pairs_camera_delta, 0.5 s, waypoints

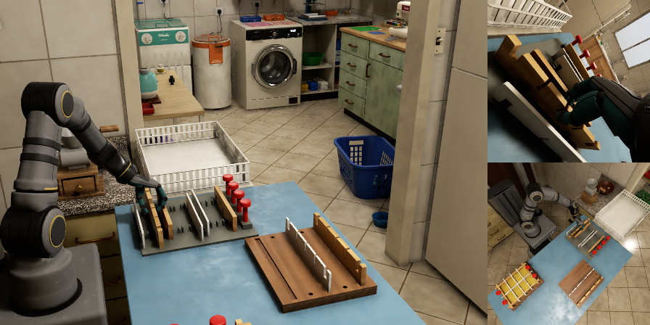R -258 131 1480, 12 96 25, 95 -18 25, 22, tips 12 22 105, 20 56 105, 5 56 105. Base. Camera 752, -2 -92 -39

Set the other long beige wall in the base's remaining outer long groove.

position x=+0 y=+0 z=+0 grip=-16 thumb thumb_x=+1 thumb_y=+8 thumb_z=-1 index index_x=+0 index_y=-9 index_z=+0 middle middle_x=+0 middle_y=-9 middle_z=+0 | base forward=+0 left=+0 turn_left=+0.0
